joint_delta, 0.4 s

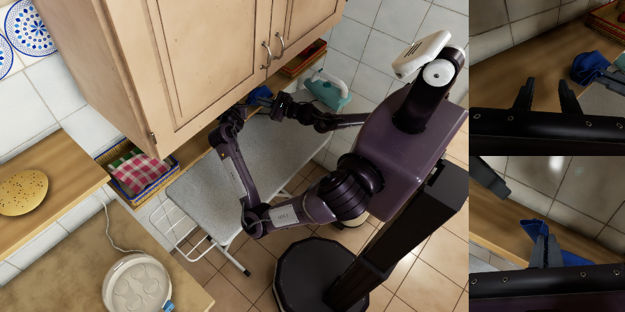R joints 9 33 -46 112 29 -25 -4, 590 -87 1189, 97 23 -10, 25 -85 46, 3. L joints 32 20 -19 97 -57 -33 -131, 631 29 1221, 60 -62 -50, -72 -70 0, 35. Torso joints 943. Base. Camera -3 674 2140, 41 -42 -81, -73 -68 -2

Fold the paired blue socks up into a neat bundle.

R478497545507463504625497 B500500500
